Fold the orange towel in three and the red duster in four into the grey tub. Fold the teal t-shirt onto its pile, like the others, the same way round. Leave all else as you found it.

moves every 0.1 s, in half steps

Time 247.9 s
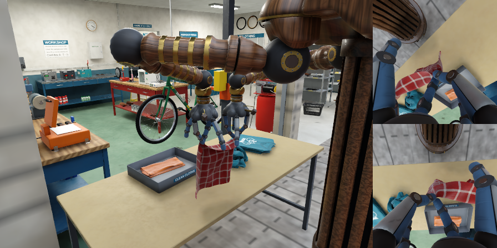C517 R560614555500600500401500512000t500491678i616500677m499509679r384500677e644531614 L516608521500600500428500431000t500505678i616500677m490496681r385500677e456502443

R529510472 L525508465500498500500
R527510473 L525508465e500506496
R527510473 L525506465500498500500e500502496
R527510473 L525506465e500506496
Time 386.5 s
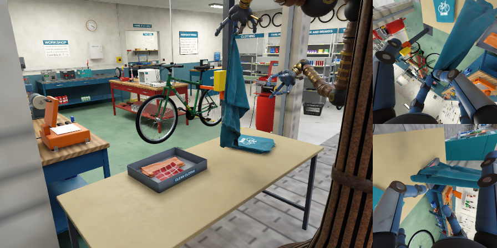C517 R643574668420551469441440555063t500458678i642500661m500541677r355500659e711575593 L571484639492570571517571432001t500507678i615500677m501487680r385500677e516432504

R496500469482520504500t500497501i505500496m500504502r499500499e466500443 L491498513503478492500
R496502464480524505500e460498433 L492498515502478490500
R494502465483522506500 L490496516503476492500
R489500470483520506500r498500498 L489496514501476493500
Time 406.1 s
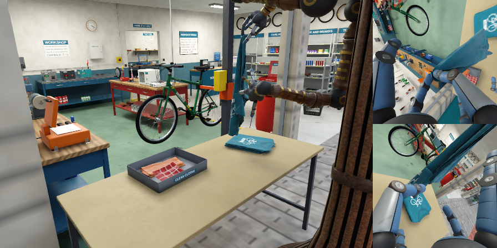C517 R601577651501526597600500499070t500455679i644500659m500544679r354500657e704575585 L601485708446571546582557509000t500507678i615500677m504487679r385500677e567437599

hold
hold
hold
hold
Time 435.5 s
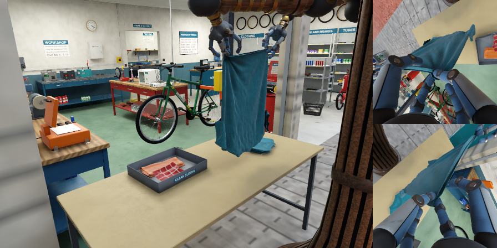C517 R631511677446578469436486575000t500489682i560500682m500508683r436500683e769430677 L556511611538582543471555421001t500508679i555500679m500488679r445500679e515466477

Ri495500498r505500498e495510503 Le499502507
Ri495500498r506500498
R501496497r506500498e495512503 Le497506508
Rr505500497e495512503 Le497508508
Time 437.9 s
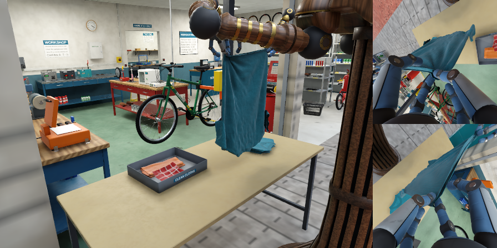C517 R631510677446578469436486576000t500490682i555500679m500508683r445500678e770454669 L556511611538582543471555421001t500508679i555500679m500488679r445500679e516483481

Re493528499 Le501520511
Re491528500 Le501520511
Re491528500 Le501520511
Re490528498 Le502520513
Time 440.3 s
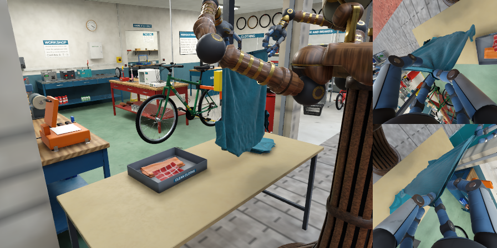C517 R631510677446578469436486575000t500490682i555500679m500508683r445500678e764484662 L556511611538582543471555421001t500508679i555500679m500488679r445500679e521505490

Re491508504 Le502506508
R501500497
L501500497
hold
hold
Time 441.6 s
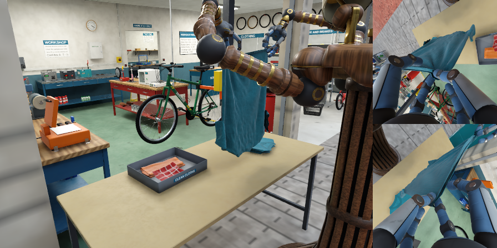C517 R631511677446578469436486575000t500490682i555500679m500508683r445500678e763485662 L556512611538582543471555421001t500508679i555500679m500488679r445500679e522506490

R505498493e497510508 L505498493
R517498485496500500500e505528515 L516498483501500497500e488530508
R530500474493500499500e514544524 L531500472501502493500e481546507
R541500465492498497500e520560532 L540502463500502491500
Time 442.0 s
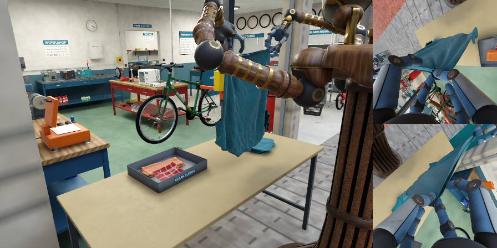C517 R635511673446577466436489576000t500490682i555500679m500508683r445500678e766490664 L560512607541580543473556422001t500508679i555500679m500488679r445500679e520511490

R548500457489496496500e520570537 L545502456500502491500
R551502455487496497500e518576536 L550500451502504490500
R550504456487496497500e513580536 L547502450501504488500
R546504457487496497500e505582538 L544504454501504488500
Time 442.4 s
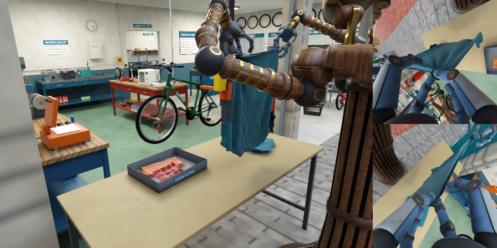C517 R646511663448575459434496575000t500490682i555500679m500508683r445500678e772506670 L571512597548577543476559423001t500508679i555500679m500488679r445500679e519516483

R541504457487496497500e500578536 L541506456501504488500
R541506457487496497500e503566525 L541506456499504489500
R541508456487496497500 L540506454499504489500
R542508455489496496500 L539508452501504488500
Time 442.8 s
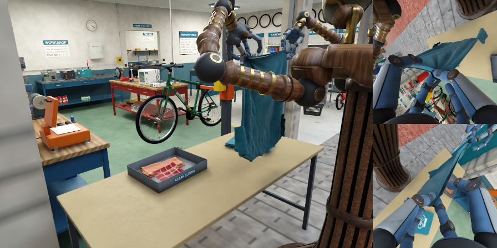C517 R655513654450572452433503574000t500490682i555500679m500508683r445500678e775520674 L580514588555572542479561423001t500508679i555500679m500488679r445500679e519521476

R541508453490498498500 L539510452501502488500
R538512455493498499500e519540497 L538514455500502491500e502528472
R537520457493498499500e509558509 L538518455e505526469
R538526459494498501500 L535526458500502496500e505530469
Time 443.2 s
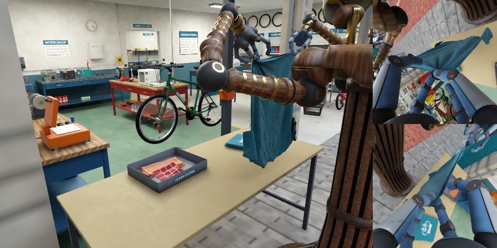C517 R663517645450569447433508574000t500490682i555500679m500508683r445500678e780530673 L588518578558569542481562424001t500508679i555500679m500488679r445500679e520528469

R537530462494498501500 L534530461499502494500e504536467
R533530464496496500500e522544491 L532532462500502496500
R528528466496498500500e506556504 L525528465501502497500
R521522474e496556511 L518522473500502496500
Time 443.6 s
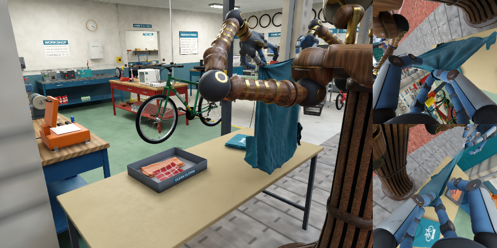C517 R670523637450567445432509573000t500490682i555500679m500508683r445500678e785541671 L594524570561567542483563424001t500508679i555500679m500488679r445500679e521535461

R513514485498498501500e493534508 L512514483
R505506493e495516504 L505506493
Re495506504
hold
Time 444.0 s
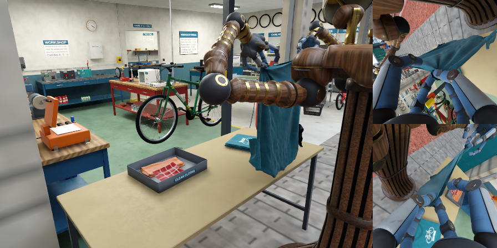C517 R671525636450566444432509572000t500490682i555500679m500508683r445500678e785546672 L595525569562567542483563424001t500508679i555500679m500488679r445500679e522538460

hold
hold
hold
L501500497
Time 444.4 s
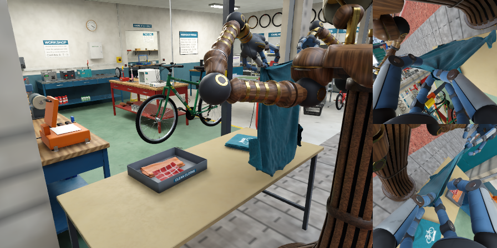C517 R671525636450566444431510572000t500490682i555500679m500508683r445500678e785546672 L595526569562567541483563424001t500508679i555500679m500488679r445500679e522538460

R499502498 L501502497
R495514504502500499500 L495512504501500502500
R488528512504500498500 L488526512499500503500
R479542521505500497500 L481544520498498505500
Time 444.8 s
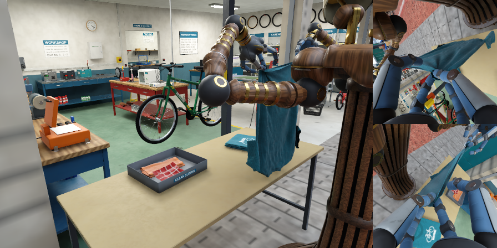C517 R669529638451568445432509572000t500490682i555500679m500508683r445500678e784547673 L594530572561568541482562424001t500508679i555500679m500488679r445500679e521539461

R474554528507500496500e486518512 L474556528499498507500e494520510
R471560532507502496500e488518512 L471558532499498507500e494518510
R469558533508502498500e486520512 L469556533500498509500e494514514
R470556535511502499500 L469556533501498511500e494514510
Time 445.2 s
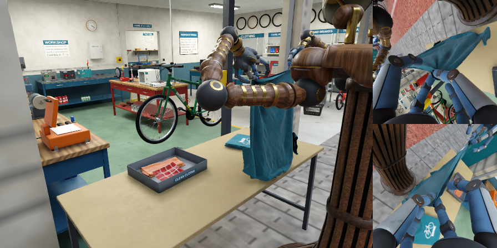C517 R662543646452572449432507573000t500490682i555500679m500508683r445500678e781552675 L587543579557571541479561423001t500508679i555500679m500488679r445500679e520544464

R470554535511504499500 L469554533500496509500
R468554534510504497500 L468554536500496509500
R467554536510502497500 L467554536501496511500
R467552536509502500500 L467552536501496511500e494508519
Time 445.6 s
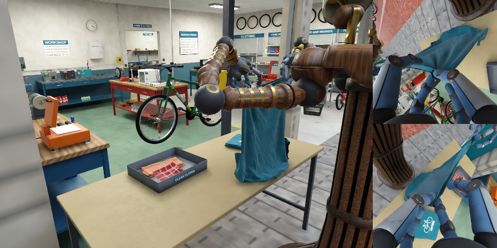C517 R654556655453575454433503574000t500490682i555500679m500508683r445500678e776557678 L579556588551575542477559423001t500508679i555500679m500488679r445500679e518548467

R467552536509504500500 L468552538501496511500e494504519
R467552536511504499500 L468552538501496511500e493506521
R467552536511504499500 L465550537501496511500e493506526
R465550537511504499500 L463550538501496511500e492508524
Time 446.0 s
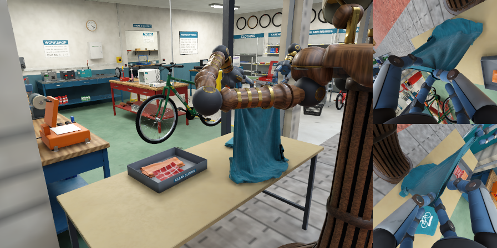C517 R647568664452578460434499576000t500490682i555500679m500508683r445500678e772561680 L571568597545578543474557422001t500508679i555500679m500488679r445500679e516550472

R465550537511502499500 L464550540501498511500e491508527
R464550540511502499500 L464550540501498511500
R464550540511504499500e477506511 L464550540501496511500
R465550537511504499500 L464550540501496511500
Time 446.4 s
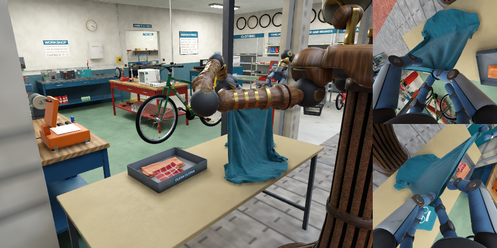C517 R638580674453582467436494576000t500490682i555500679m500508683r445500678e767564683 L563580607539581543471556422001t500508679i555500679m500488679r445500679e515553478

R465550537511504499500 L464550540500496509500
R463550538511504499500 L466550539500496509500
R464550540511502499500 L464550540501496511500e494504534
R464550540509502500500 L464548540501496511500e494504534
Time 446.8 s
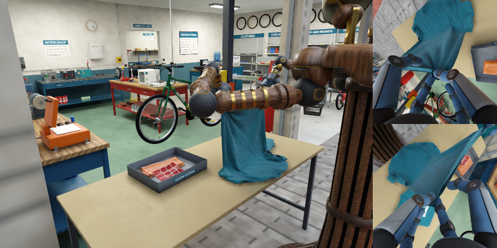C517 R630591683453584473436489576000t500490682i555500679m500508683r445500678e760567686 L554592617533584544469553421001t500508679i555500679m500488679r445500679e513556484

R466548539509504500500 L464548540501498511500e494512534
R465550537511504499500 L464550540501498511500e495512540
R463550538511504499500 L464550540501496511500e496512538
R463550538511502499500 L466550539501496511500e496512538
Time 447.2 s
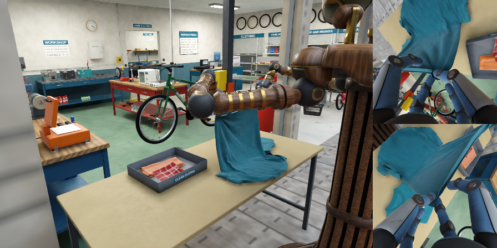C517 R621603692454586479438485577000t500490682i555500679m500508683r445500678e754571688 L546604626527586544467551421001t500508679i555500679m500488679r445500679e512559492

R465550537511502499500 L466550539501496511500e497512539
R465550537509504500500 L466550539503496510500e499518538
R466550539510504502500 L466550539503496510500e500520536
R465552537512504501500 L466552539502498508500e500520536
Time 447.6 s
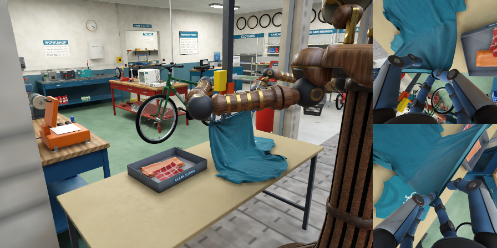C517 R613616702454587486439480576000t500490682i555500679m500508683r445500678e747574690 L538616636520587545465549420001t500508679i555500679m499488679r445500679e512562499

R467552536512504501500 L466550539503498510500
R465550537510502502500e465516506 L466550539503496510500
R466550539510502502500 L466550539503496510500
R466550539510504502500 L466552539503496510500
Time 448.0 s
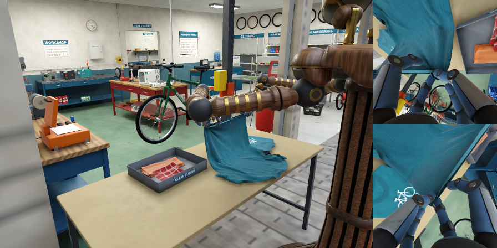C517 R605628711453588492440475576000t500490682i555500679m500508683r445500678e740578691 L530628645514588546463548420001t500508679i555500679m499488679r445500679e512567507

R465552537510504502500 L463552538503496510500
R465550537510504502500e459518502 L466550539503496510500e505520542
R465550537510504502500e457514503 L466550539503496510500e507518541
R465552537510504502500 L466550539504498509500e508522543
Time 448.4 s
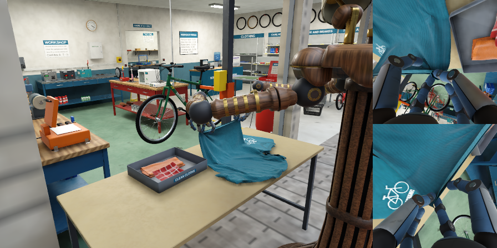C517 R597640720453588499442470575000t500490682i555500679m500508683r445500678e732582691 L521640654507588547462546420001t500508679i555500679m499488679r445500679e514571515

R466552539510504502500 L464550540504498509500
R465550537510502502500 L464550540503496510500
R465550537510502502500 L466550539503496510500
R466552539510504502500e448516499 L466550539503496510500
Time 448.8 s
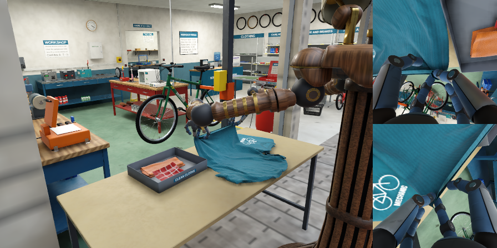C517 R589652729452588505443465574000t500490682i555500679m500508683r445500678e723587691 L513652664501587549460545420001t500508679i555500679m499488679r445500679e516577524

R464550540510504502500 L466550539503496510500
R467546536510504502500 L468546536503498510500e517520548
R472542529509504500500 L471542532504498507500e517518543
R478530524507502501500 L477530525504496507500
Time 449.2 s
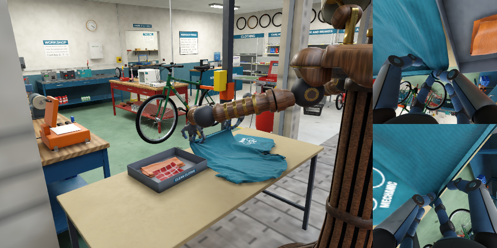C517 R582663737452587511444460573000t500490682i555500679m500508683r445500678e713590690 L506663672496587550458544420001t500508679i555500679m499488679r445500679e519581533

R484520517505502502500 L484520517
R493510508 L493508508502498504500
L498500501
hold
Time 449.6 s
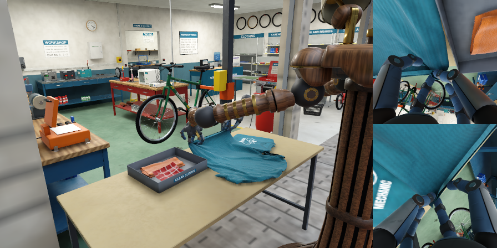C517 R580665739452587513445459572000t500490682i555500679m500508683r445500678e710592689 L504665674493586550459543420001t500508679i555500679m499488679r445500679e521583536

hold
hold
hold
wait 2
R496502502498506501500 L499504503501494497500
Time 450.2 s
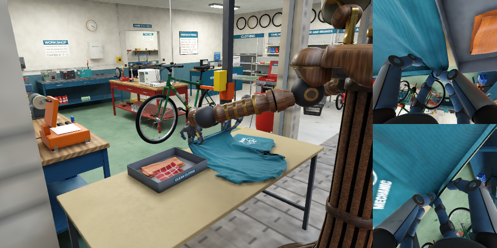C517 R580665739452587513445459573000t500490682i555500679m500508683r445500678e710592689 L504665674493586550459544420001t500508679i555500679m499488679r445500679e520583536

R490506507495514503500 L495510509501488493500
R485512510491520504500 L492514515504480489500
R482516513489524505500 L489518519505476487500
R478516513487526506500 L492520520505474487500
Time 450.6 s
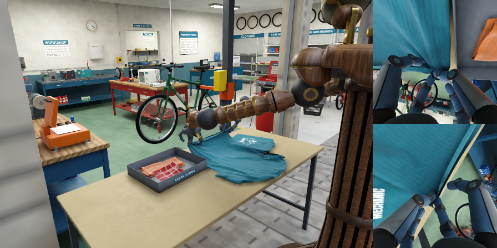C517 R576668742451586514459463584000t500490682i555500679m500508683r445500678e706594688 L502669678493586551476548416001t500508679i555500679m500488679r445500679e523587540

R479516512487526506500e459508493 L492518520503474487500
R480514510487526506500e461506493 L494514519503474487500
R480512510487526506500e462508490 L495514516505474487500
R480512505487526506500 L495512516505474487500
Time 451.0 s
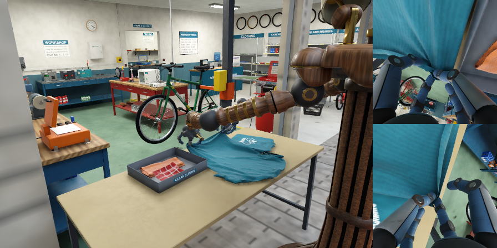C517 R571672745450585514478472593000t500490682i555500679m500508683r445500678e699596687 L500673683492585551499552414001t500508679i555500679m500488679r445500679e526590545

R482510504487526506500 L495512516505474487500
R484508503487526506500 L499510516505474487500e518508531
R485508501487526506500 L501508515505474487500
R486506498487526506500 L499506512505474487500
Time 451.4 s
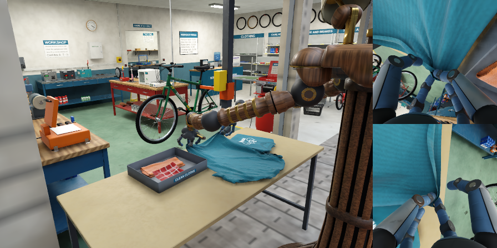C517 R567675746449585515499481598000t500490682i555500679m500508683r445500678e694598685 L499676687491585552522553418001t500508679i555500679m501488679r445500679e529592550

R485504496487526506500 L502506513504476485500
R486504498485526505500 L503504512504476485500
R486504498485524505500 L503502512504474485500
R484504495486524507500 L503504512504474485500
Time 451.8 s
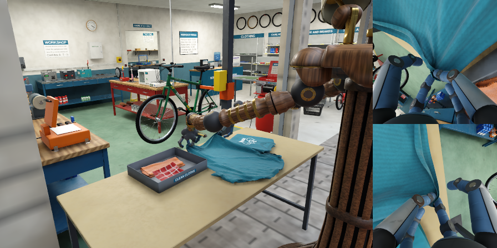C517 R563676746449584515519493598000t500490682i555500679m500508683r445500678e690600683 L500677690492585552544550426001t500508679i555500679m501488679r445500679e532594553

R486504494486524507500e471502492 L506502513504476485500
R485502492485524505500e470496493 L505502511505476484500
R486500494485526505500 L505502511505476484500
R485502492485526505500 L505502511504474485500e517500530
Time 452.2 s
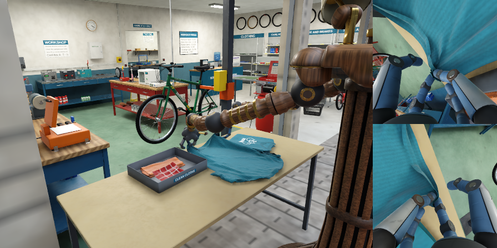C517 R560677745448584515537507592000t500490682i555500679m500508683r445500678e686600682 L500678693492584554563546437000t500508679i555500679m501488679r445500679e534596556

R485502492486524507500 L506502513504474485500e517498530
R485502492486524507500 L508500512504476485500
R487504491485524505500 L508502512504476485500
R485502492485524505500 L508502512504476485500
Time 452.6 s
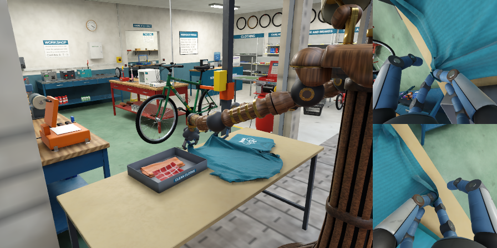C517 R556679744447583515553519582000t500490682i555500679m501508683r445500678e683602680 L502679697492584554579538452000t500508679i555500679m502488679r445500679e537596560

R484504490485524505500 L508504512505476484500
R484504490485526505500 L507504510505474484500
R484504490487526504500 L507506510504474485500
R486506489487524506500 L508504512504476485500
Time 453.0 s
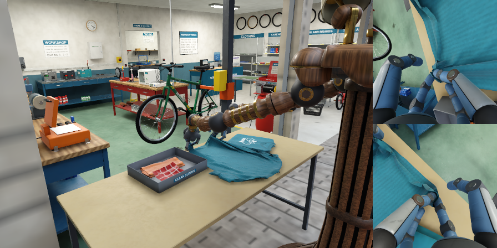C517 R552680743447583515567530568000t500490682i555500679m501508683r445500678e678603678 L503681700492583555591529470000t500508679i555500679m502488679r445500679e540598563

R484506490486524507500 L511506513504476485500
R484506490485526505500e463494489 L508506512504474485500
R483506488485526505500 L511506513504474485500
R484506490485524505500 L510506511504476485500
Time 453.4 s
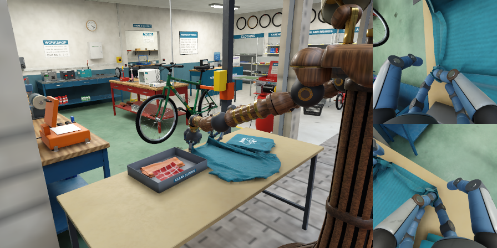C517 R548682741446583516577541549000t500490681i555500679m501508683r445500678e675603676 L505683703492583555598517488000t500508679i555500679m503488679r445500679e543599567

R483506488485524505500 L510506511504476485500
R485506487487526504500 L510508511504474485500
R485508487487526504500 L512508510504474485500e524494535
R484508486485524505500 L512506510504476485500
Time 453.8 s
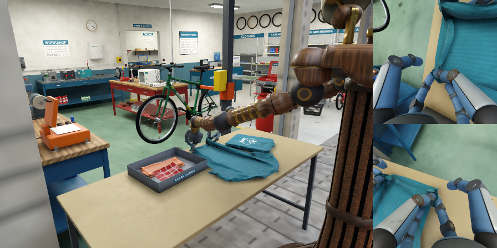C517 R544685739446583516583548528000t500490681i555500679m501508683r445500678e670604673 L506685707491583556600505508000t500508679i555500679m503488679r445500679e547599571

R485508487485524505500 L510504511504476485500
R487508486485526505500 L512508510503476483500
R488508488485524505500 L511508508503474483500
R488506490487522504500 L512508505502476486500
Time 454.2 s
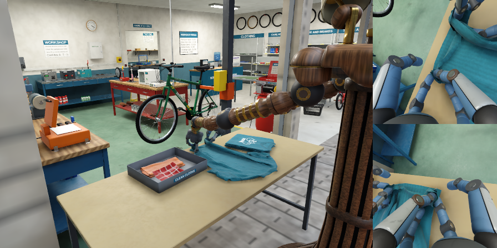C517 R540687737446582516584554506000t500490681i555500679m501508683r445500678e665604671 L508688710491583556596492527000t500508679i555500679m503488679r446500679e551599576

R490504489488520503500 L509506505503480487500
R495504489491516504500 L508502503503484492500
R496502491493512504500 L508502498502488495500
L508500498
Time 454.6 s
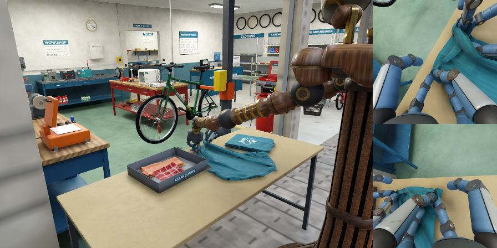C517 R538688736446582516583556494000t500490681i555500679m501508683r445500678e663605669 L509689711491583555592486537000t500508678i555500679m504488679r448500678e554599579

hold
hold
hold
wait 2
R505496496
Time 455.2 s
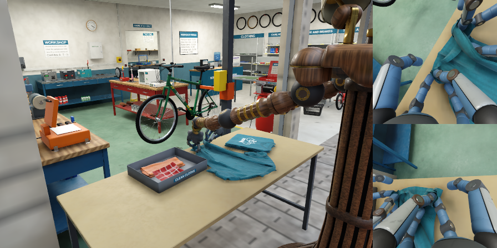C517 R538688736446582517583556494000t500490681i555500679m501508683r445500678e662605669 L509689711491583555592486537000t500507678i555500679m504488679r449500678e554599579

hold
R505496497
hold
R503496496
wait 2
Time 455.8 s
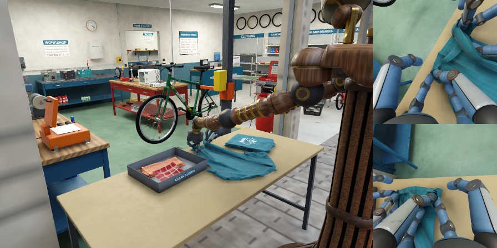C517 R539688736446582516583556494000t500490681i555500679m501508683r445500678e663605669 L509689711491583555592486537000t500507678i555500679m504488679r449500678e554599579

R506490499504494498500 L502492490500508504500
R512484501508486498500 L500486487500516509500
R517478503513478496500e506486513 L498480483499522516500
R520478504517474494500 L496474482498526519500
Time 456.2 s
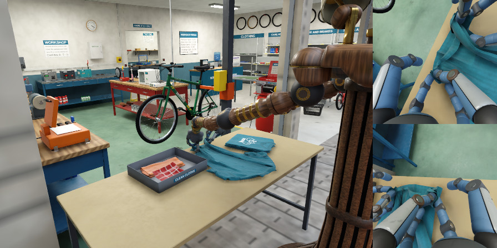C517 R540686737446583516584554505000t500490681i555500679m501508683r445500678e666604671 L508687710491583555596493527000t500507678i555500679m503488679r446500679e551599576

R519474506519472493500 L495472480498530519500
R520478504517470494500 L495476480498530519500
R521480507518470496500 L494480478498530519500
R521482507518470496500 L495482480498530519500e486488494
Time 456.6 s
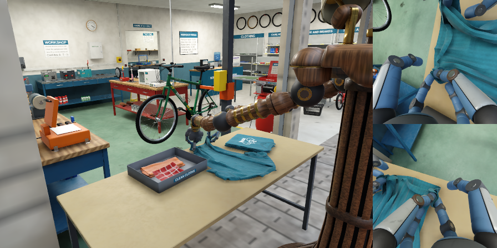C517 R544682739446583516582548532000t500490681i555500679m501508683r445500678e671603674 L507682706491582556600508505000t500508679i555500679m503488679r446500679e545599569

R521482507517470494500 L493482481495530518500e490486498
R521482507517470494500 L492482479495530518500e492490497
R523486506519470493500 L494484478495530518500
R523486506520470495500 L491484478496528520500
